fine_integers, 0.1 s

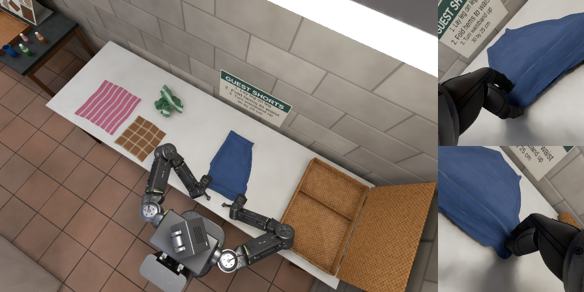R 398 -129 21, 0 0 -100, 100 3 0, 0, tips 16 39 101, 13 52 105, 3 49 105, -10 45 102, -24 46 92. L 387 91 26, 3 0 -100, -100 -1 -3, 38, tips 13 -12 105, 18 -63 105, 3 -63 105, -11 -63 102, -23 -65 92. Base. Camera 140 -89 1583, 31 15 -94, 51 -86 3
39830,-12879,2135,-21882,-22534,4,0,1561,3926,10131,1319,5203,10545,343,4884,10470,-1023,4451,10227,-2365,4577,9153,38680,9106,2563,-22171,21962,-405,3841,1293,-1215,10465,1772,-6319,10543,335,-6313,10502,-1087,-6336,10239,-2333,-6519,9211,0,0,0

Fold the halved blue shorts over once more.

39828,-12896,2085,-21886,-22530,15,0,1702,6087,8822,1633,3225,9766,396,4122,10079,-1024,4530,10226,-2357,4574,9154,38563,9114,2688,-22178,21972,-392,4358,1263,-1054,10455,1772,-6816,10543,337,-6796,10501,-1087,-6843,10239,-2333,-7030,9211,3,-7,1
